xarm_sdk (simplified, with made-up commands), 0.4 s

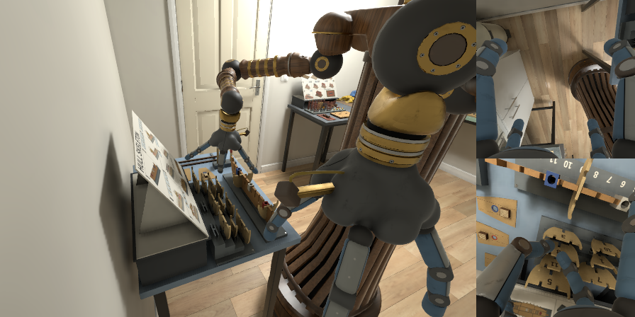R 542 -227 145, 11 -8 -99, 48 88 -2, 12, tips 0 -16 179, 143 0 160, 0 16 179, -146 0 158. L 581 410 358, 0 0 -100, 60 -80 0, 195, tips 0 110 179, 110 0 179, 0 -110 179, -110 0 179. Base. Camera 812 545 645, -36 -80 -49, -92 39 4
right.set_servo_cartesian([541.6, -226.7, 144.9, -179.1, 7.5, 151.7])
right.set_gripper_position(50)
right.move_thumb(0.0, -15.6, 179.1)
right.move_index(142.9, 0.0, 160.4)
right.move_middle(-0.1, 15.6, 178.7)
right.move_ring(-146.1, 0.0, 157.5)
left.set_servo_cartesian([580.7, 409.8, 357.6, 179.9, -0.2, 37.1])
left.set_gripper_position(850)
left.move_thumb(0.0, 109.7, 178.8)
left.move_index(109.8, 0.0, 178.8)
left.move_middle(0.0, -109.8, 178.8)
left.move_ring(-109.8, 0.0, 178.8)
base.move(0.0, 0.0, 0.0)

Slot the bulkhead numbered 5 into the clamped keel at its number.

right.set_servo_cartesian([574.0, -230.5, 152.4, -180.0, 9.5, 134.6])
right.set_gripper_position(51)
right.move_thumb(0.0, -15.5, 179.1)
right.move_index(146.8, 0.0, 156.6)
right.move_middle(-0.1, 15.9, 178.9)
right.move_ring(-145.2, 0.0, 157.8)
left.set_servo_cartesian([580.6, 409.8, 357.7, 179.9, -0.2, 37.1])
base.move(0.0, 0.1, 0.0)
